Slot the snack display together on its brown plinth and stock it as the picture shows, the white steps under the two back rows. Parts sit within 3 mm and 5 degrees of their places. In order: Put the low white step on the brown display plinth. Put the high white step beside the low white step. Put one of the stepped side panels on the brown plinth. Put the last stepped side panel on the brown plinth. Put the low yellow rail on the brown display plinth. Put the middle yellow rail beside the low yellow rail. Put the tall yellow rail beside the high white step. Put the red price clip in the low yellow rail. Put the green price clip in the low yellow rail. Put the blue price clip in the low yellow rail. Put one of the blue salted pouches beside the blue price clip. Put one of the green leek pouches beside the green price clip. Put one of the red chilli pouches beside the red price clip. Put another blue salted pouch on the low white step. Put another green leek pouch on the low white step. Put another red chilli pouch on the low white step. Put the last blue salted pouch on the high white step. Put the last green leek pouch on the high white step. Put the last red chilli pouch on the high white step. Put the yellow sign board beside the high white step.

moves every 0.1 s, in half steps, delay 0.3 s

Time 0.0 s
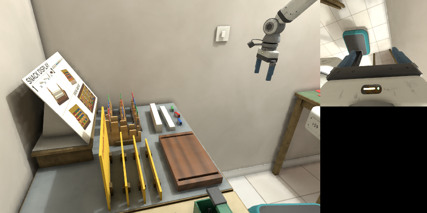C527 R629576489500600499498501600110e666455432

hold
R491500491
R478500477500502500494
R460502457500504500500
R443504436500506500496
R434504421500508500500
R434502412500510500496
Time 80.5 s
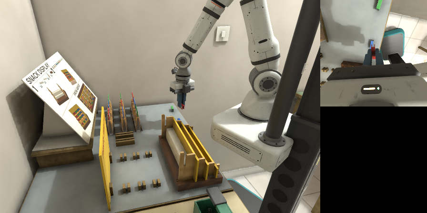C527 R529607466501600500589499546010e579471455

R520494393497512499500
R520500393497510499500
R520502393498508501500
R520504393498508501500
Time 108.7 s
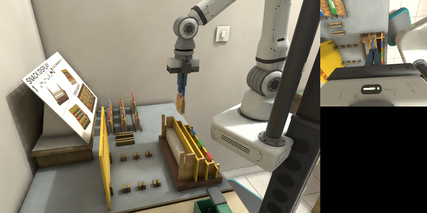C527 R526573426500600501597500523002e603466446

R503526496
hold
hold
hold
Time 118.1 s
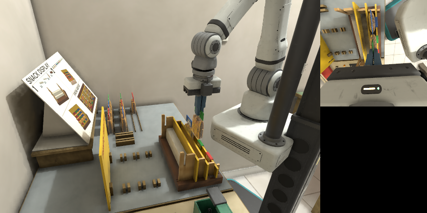C527 R536584403501600500597499523002e597467440

R500504500
R499512498
R499520498
R500528500
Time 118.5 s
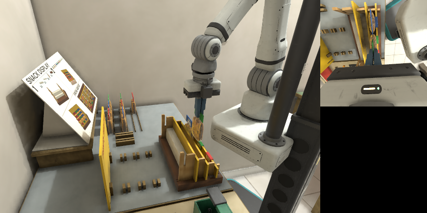C527 R536584403500600500597500523002e597467440

R501538502
R501548502
R500552500
R500552500
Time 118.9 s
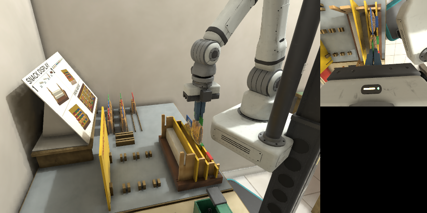C527 R536589403501600500597499523002e593468438

R500542500
R500532500
R500516500
hold
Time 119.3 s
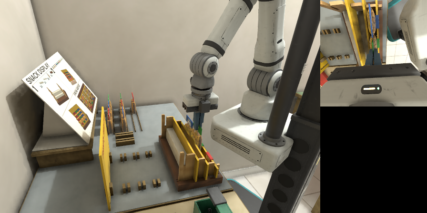C527 R536600403501600500597499523002e585470433

hold
R500500500500500500514
R500500500500500500511
hold
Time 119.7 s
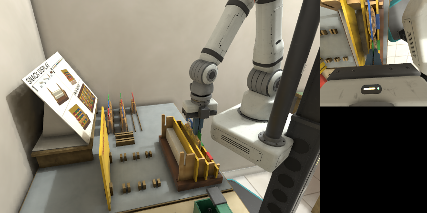C527 R535603403500600500597500523002e584470432

hold
hold
hold
hold
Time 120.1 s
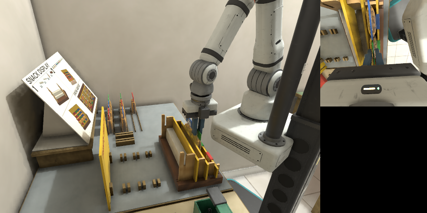C527 R535603403500600500597500523013e584470432

hold
R500482500
R497462504
R485450520
R471454541
R453466564
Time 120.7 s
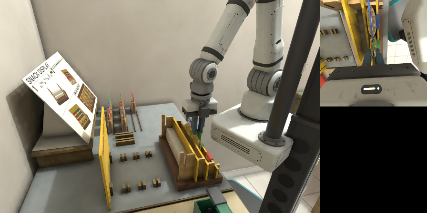C527 R535599403500600500597500523013e587469434

R442480578502500499504
R436490588
R434496589500500500503
R436498590
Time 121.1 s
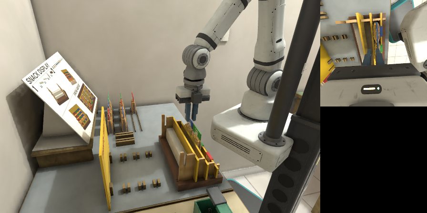C527 R527592415501600500597499523013e588468440

R436500590
R434500589503500501500
R434502589
R434504589
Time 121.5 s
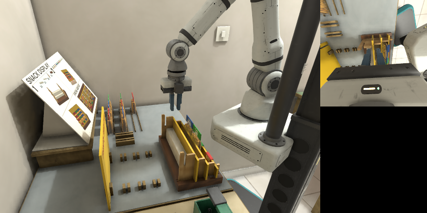C527 R515591431501600499597499523016e583469443

R434504589501500502503
R436506588
R436506590502500499505
R436506588
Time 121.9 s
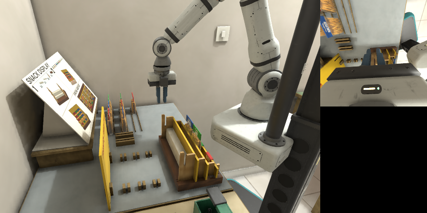C527 R500591451501600499597500523016e571474450

R436506588
R436506588501500502500
R436508588
R436508588
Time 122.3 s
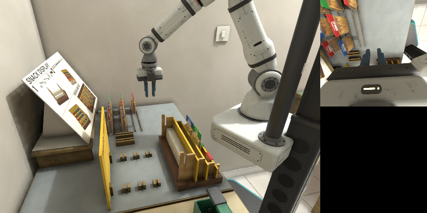C527 R486592469501600499597499523021e560480457

R436510585501500502505
R441512581
R447514574
R460514556
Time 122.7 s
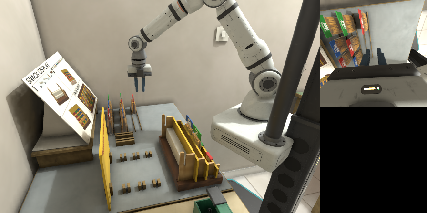C527 R473594488501600499597500523021e550488466

R474514534502500499497
R488508517
hold
hold
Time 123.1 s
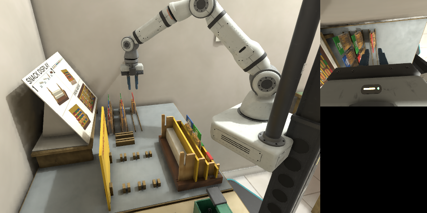C527 R465597499501600499597500523026e543495472

hold
hold
hold
R500518500
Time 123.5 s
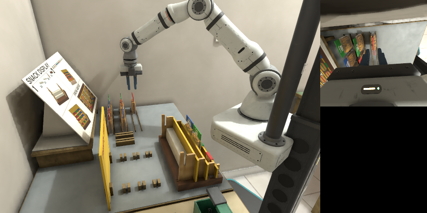C527 R464597500501600500597499523023e541497473

R500536500
R500548500
R502548499
R502542499
R500534500
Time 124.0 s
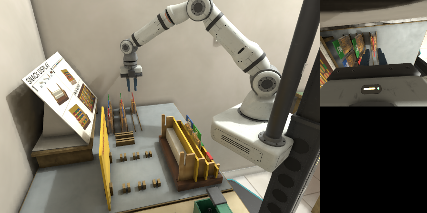C527 R464602500501600500597499523023e539500474

R500518500
hold
hold
R500500500498500501477
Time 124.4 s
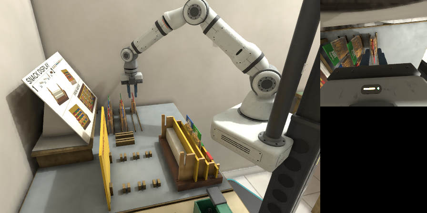C527 R464610500501600500597499523023e537502474

hold
hold
hold
hold
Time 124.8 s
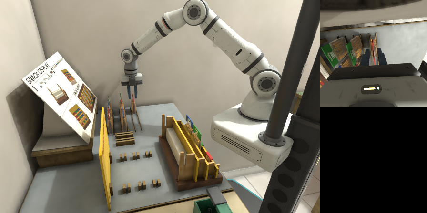C527 R464611500501600499597499523023e537502474

hold
hold
hold
R500480500
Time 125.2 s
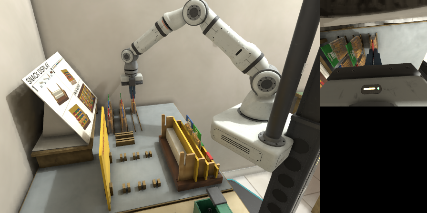C527 R464611500501600499597500523002e537502475

R501458497
R502430495
R506412490
R511400481
R520400468
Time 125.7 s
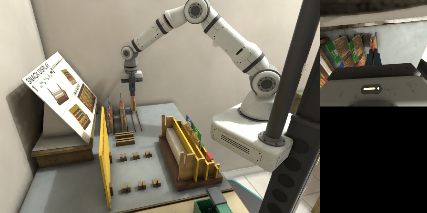C527 R464603500501600499597500523002e540499473

R534414451
R544430435
R553450420
R556464413
